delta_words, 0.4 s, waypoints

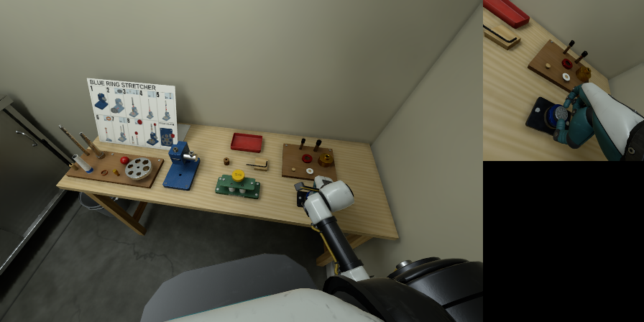R 282 697 367, 0 100 0, 28 0 96, 14, tips 17 26 107, 18 66 109, 6 44 64, -10 42 58, -22 41 53. Base. Camera 1543, 0 79 61, 100 0 0

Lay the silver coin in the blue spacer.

R down 7 close 14t500503498i501495498m500500500r500500500l501499500 B500500500
